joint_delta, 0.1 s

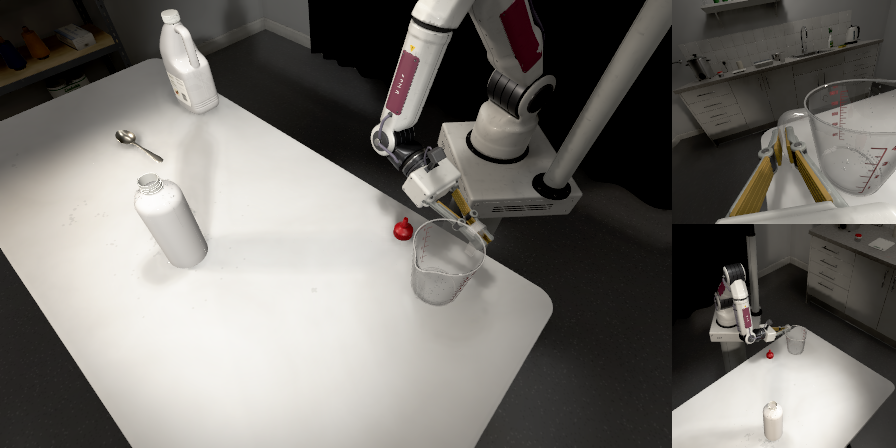R joints -25 33 133 -102 -76 14, 202 377 105, -54 79 -29, 83 56 1, 7. Camera 500 797 691, -2 -63 -78, -100 5 -1

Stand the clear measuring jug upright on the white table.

R500518501506507481493
